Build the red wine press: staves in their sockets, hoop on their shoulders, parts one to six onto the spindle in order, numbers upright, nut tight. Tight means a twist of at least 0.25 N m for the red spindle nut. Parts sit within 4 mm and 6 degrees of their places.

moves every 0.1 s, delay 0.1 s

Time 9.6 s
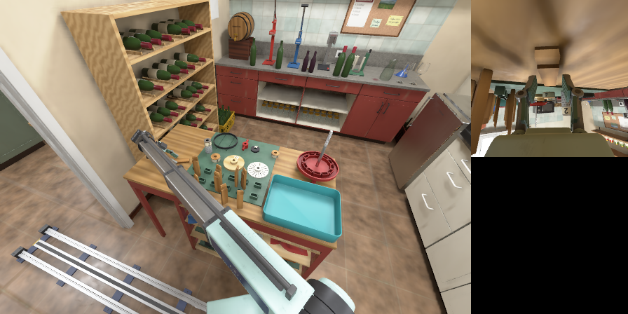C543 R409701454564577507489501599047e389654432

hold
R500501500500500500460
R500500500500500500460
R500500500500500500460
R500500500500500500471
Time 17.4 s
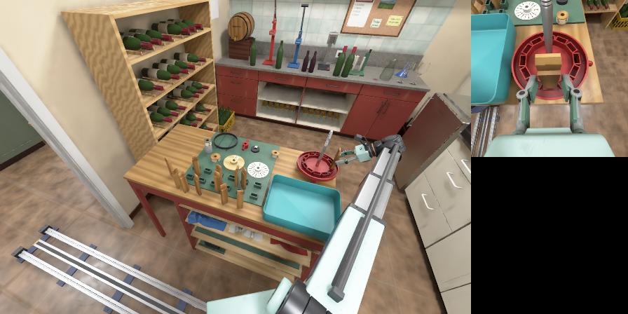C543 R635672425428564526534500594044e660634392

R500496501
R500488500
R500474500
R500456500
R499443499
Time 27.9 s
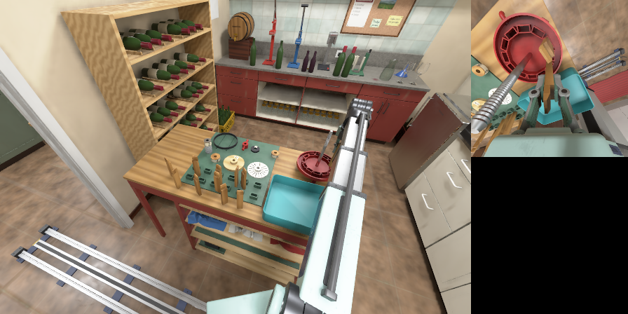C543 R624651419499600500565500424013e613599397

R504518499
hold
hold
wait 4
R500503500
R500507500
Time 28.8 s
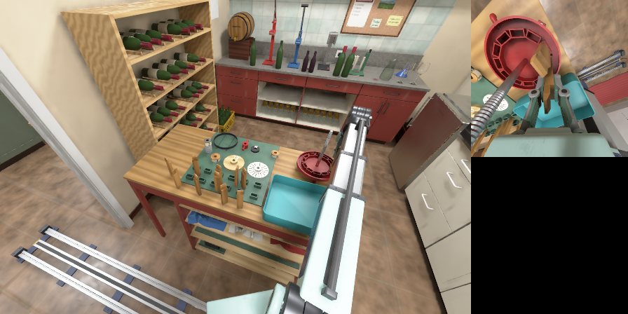C543 R627660418500600500565500424013e615606397

R500513500
R500516500
R500516500
R500514500
R500511500
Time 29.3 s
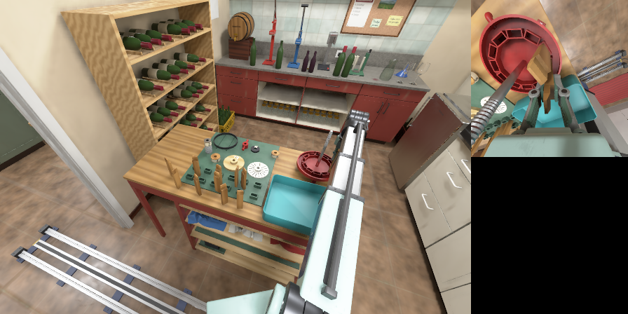C543 R627665418500600500565500424013e615610397

R500508500
R500505500
hold
hold
R500501500500500500517
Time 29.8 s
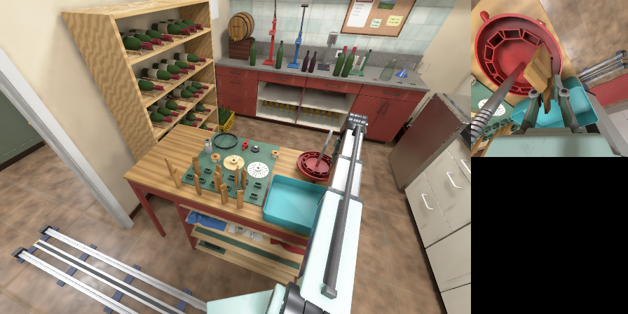C543 R627668419500600500565500424013e615613397

hold
hold
hold
hold
hold
R500496500
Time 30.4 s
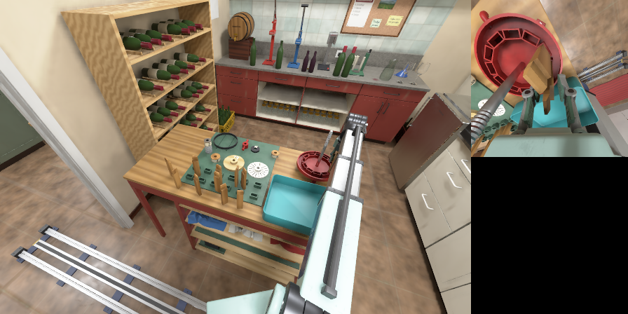C543 R627668418500600500565500424030e615613397

R500488500
R499473500
R499455500
R493444500
R482443499
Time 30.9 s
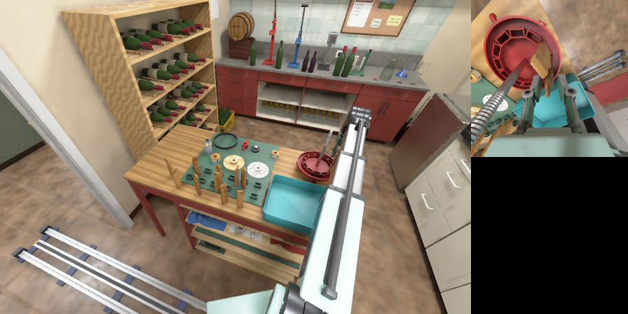C543 R627660418500600500565500424030e615606397

R463455498500498500500
R444474497500497500500
R429491496500496500500
R422502495500495500500
R419507495500495500504
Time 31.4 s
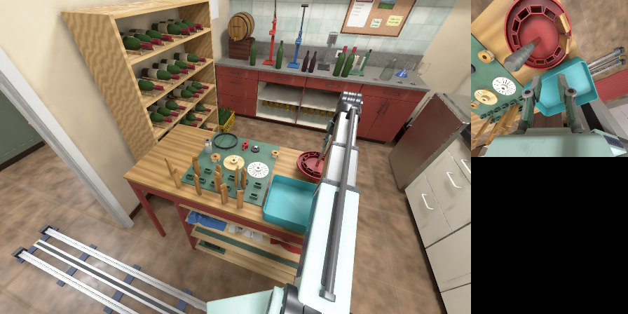C543 R607644417500600500567500426030e601592395

R418508495500495501500
R418509496500495501500
R418509496500495501500
R418509495500495500500
R418509495500496500500
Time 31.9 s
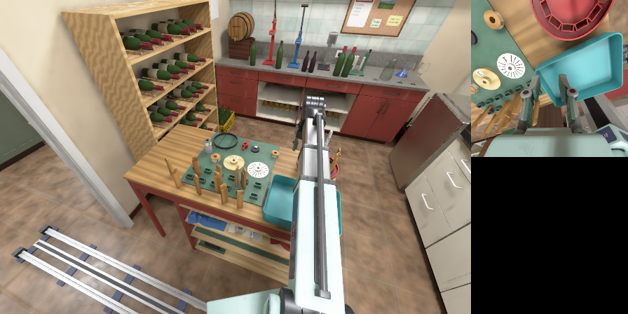C543 R573647415500600500573500431034e570595392

R419509495500496501500
R419509495500495501500
R419509495500495501500
R418508495500495501500
R418508496500495501500
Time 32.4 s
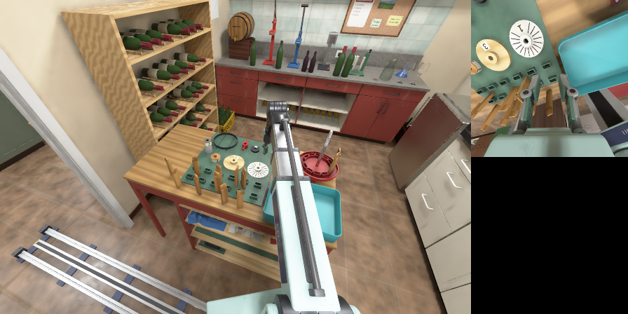C543 R538651413501600500577500436034e541599389

R418508496500495501500
R418509496500495501500
R418509495500496501500
R418509495500496501500
R419508495500495501500
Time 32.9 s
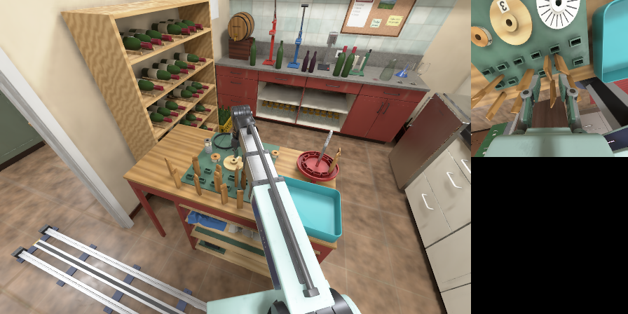C543 R503655411500600500581500442034e511602387

R419508496500495500500
R419508496500495500500
R418509496500495501500
R418509495500495501500
R418509495500495501500
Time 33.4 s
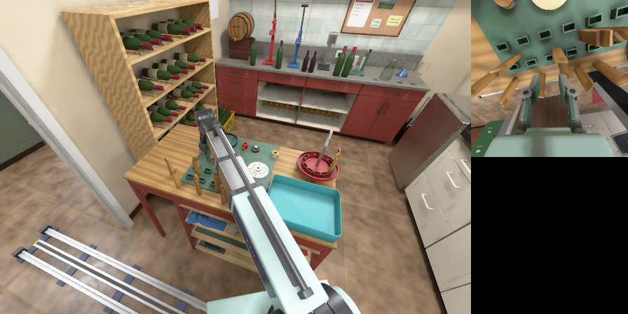C543 R468658409501600500585500448034e482605386

R418508495500496501500
R420508496500496501500
R425508496500496501500
R437507496500496500500
R453505497500497500500
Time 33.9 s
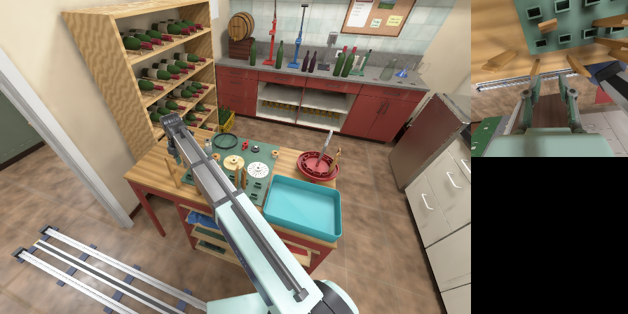C543 R435662407500600500588500453034e452608386

R471503498
R486501499500499501500
hold
hold
hold
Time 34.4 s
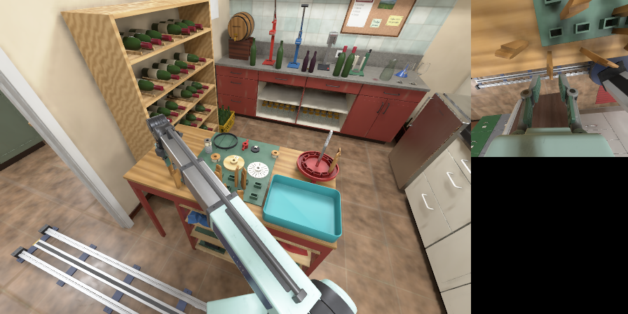C543 R425663406500600500590500455034e440609386

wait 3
R501506500500501500500
R501513500
R500526500500502500500
R500535500
R500539500
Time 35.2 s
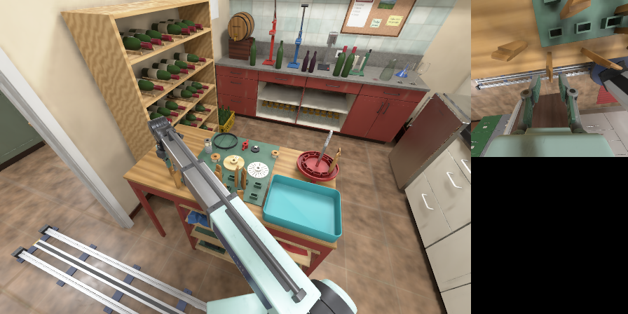C543 R425667406500600500589500454034e440612386

R500536500
R500528500
R500521500
R500514500
R500509500
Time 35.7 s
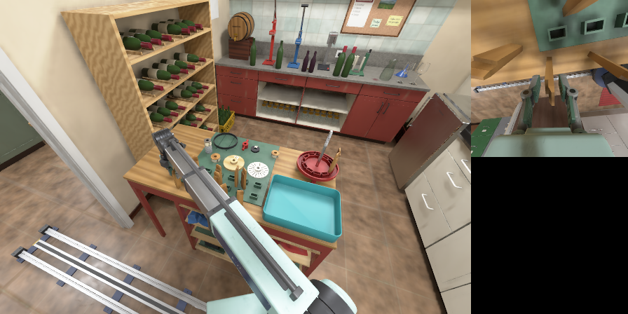C543 R425680406500600500589500454034e440624386

hold
hold
hold
R500500500500500500466
hold
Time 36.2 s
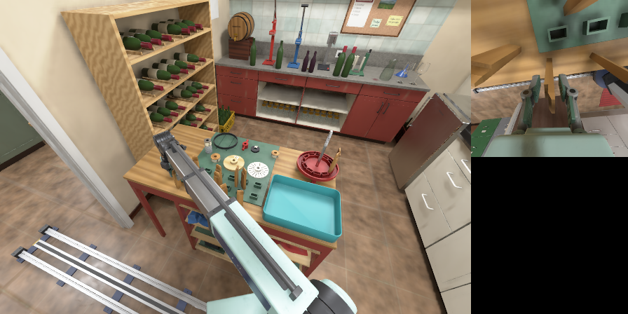C543 R425683406500600500589500454034e440626386

hold
hold
hold
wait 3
R500493500
R500483500
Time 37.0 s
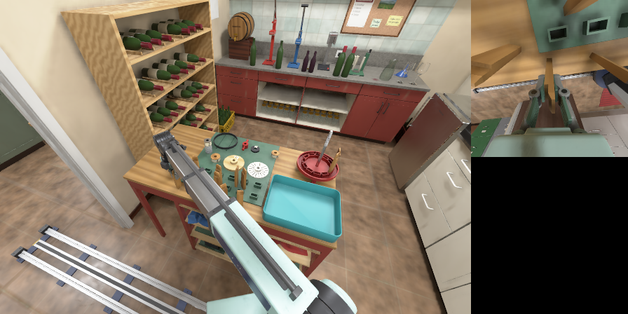C543 R425683406500600500589500454013e440626386

R502465500
R505450501500502500500
R516440504500506500500
R530439508500511500500
R548452512500516500500
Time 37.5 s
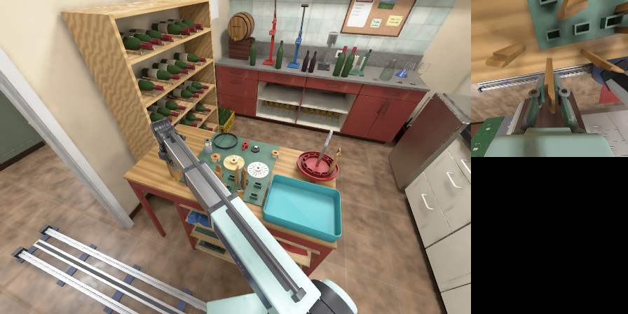C543 R428665407500600501587501450013e442613387

R563467516500521500500
R572483518500524500500
R577491519500526500500
R578496519500526499500
R578497519500527499500
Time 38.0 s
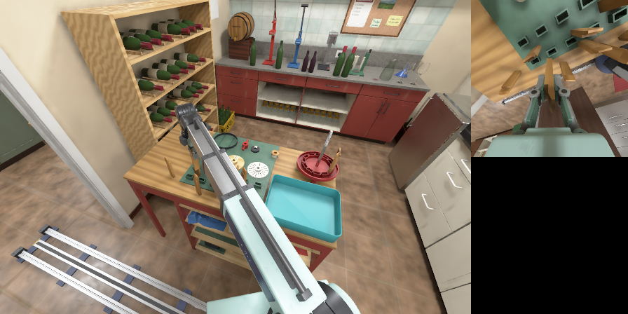C543 R452654413499600500570501428013e464601391

R577498520500527499500
R578498519500527500500
R578498519500526500500
R578497518500526500500
R578497518500526499500
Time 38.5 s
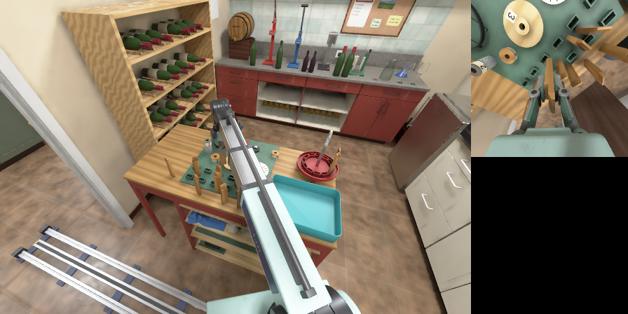C543 R488653422499600500533500406013e493600398

R578497518500526499500
R578498517500527499500
R578498517500527499500
R578498516500526499500
R578497516500526499500
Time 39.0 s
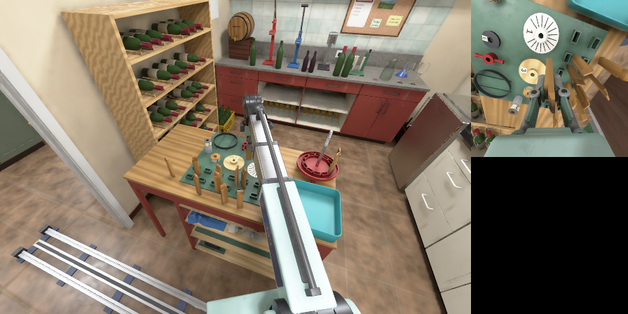C543 R518652429500600500498500400013e521599405

R578497516500526500500
R578497516500527500500
R579498515500526500500
R579498514500526499500
R579497513500526499500
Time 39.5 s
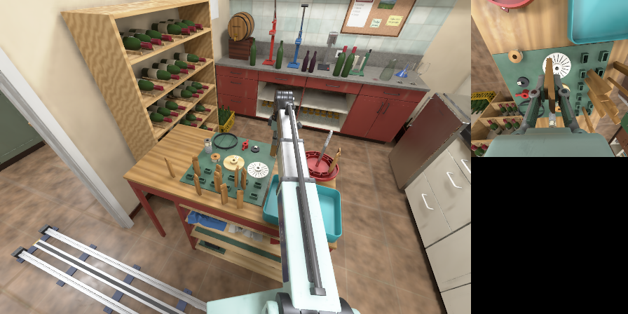C543 R555651437499600500457499410013e550598412

R579497513500527499500
R579497512500527499500
R579498510501527499500
R579497508501526499500
R579497507500526500500
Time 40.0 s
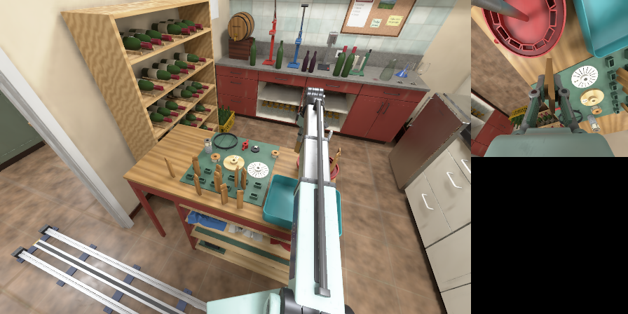C543 R588650442500600500425500433013e579597418

R580497504500526500500
R579498501500526500500
R576500494500525499500
R569504487500524499500
R552516481500519499500
